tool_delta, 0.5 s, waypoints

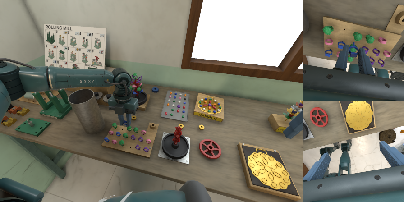R 382 261 169, 0 100 0, 96 0 -27, 110. L -114 455 375, -3 99 -15, 97 -1 -25, 22. Base. Head 16 41. Camera 547, 0 66 75, 100 0 0

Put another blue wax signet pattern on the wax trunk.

R500500500 L439691492497553501499
